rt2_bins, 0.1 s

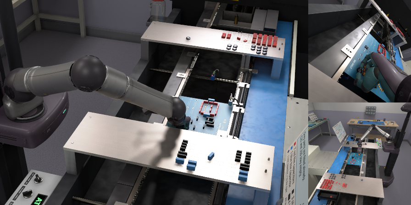R 545 198 143, 2 -2 -100, -8 100 -2, 7, tips 18 31 106, 18 62 108, 6 45 64, -10 42 57, -22 41 52. Base. Camera 826 -1076 1196, -22 79 -57, 96 28 1

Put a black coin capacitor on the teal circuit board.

0 128 127 128 128 128 128 255 128 128 128 128 128 128 128 128 128 128 128 128 128 128 128 128 128 128
